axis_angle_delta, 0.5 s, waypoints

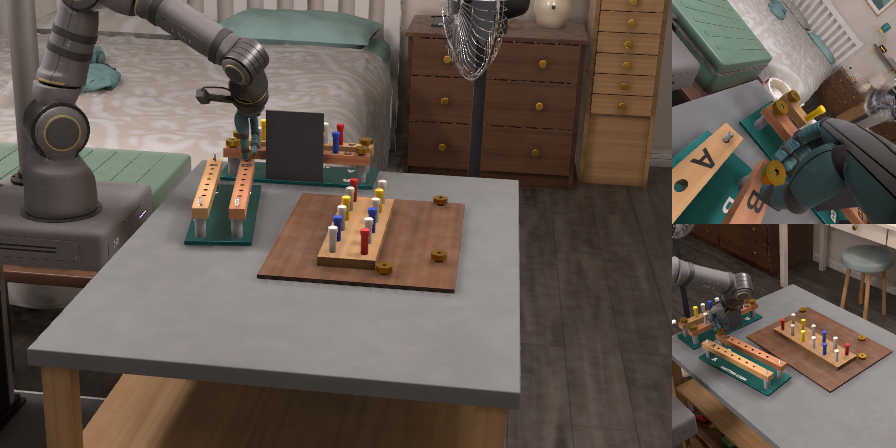R 395 71 82, 1 -1 -100, -10 100 -1, 28, tips 13 19 104, 18 60 106, 3 60 105. Base. Camera 834 -1861 662, -13 93 -34, 99 15 2

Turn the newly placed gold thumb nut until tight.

position: -0.1 0.0 0.0; rotation: 0.00 0.01 1.00 46.4; thumb: -0.1 0.0 0.0; index: 0.0 0.0 0.0; middle: 0.0 0.0 0.0
base: 0.0 0.0 0.0
